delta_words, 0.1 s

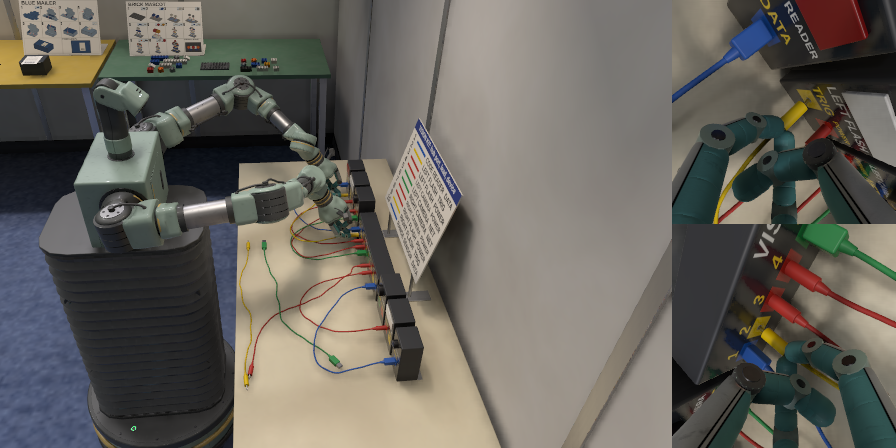R 84 1073 1376, 54 84 5, -84 54 -8, 15, tips 0 28 102, 6 6 145, -8 7 144. L 53 1075 1606, 54 84 4, 84 -54 6, 14, tips 0 -28 103, 7 -5 144, -7 -4 144. Base. Camera 1127, 2 60 80, 100 -4 0

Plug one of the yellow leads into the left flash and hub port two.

R right 3 tipaway 0 close 15t500500500i489497494m511495494 L right 3 tipright 1 close 14t500500500i490505494m510504494 B500500500
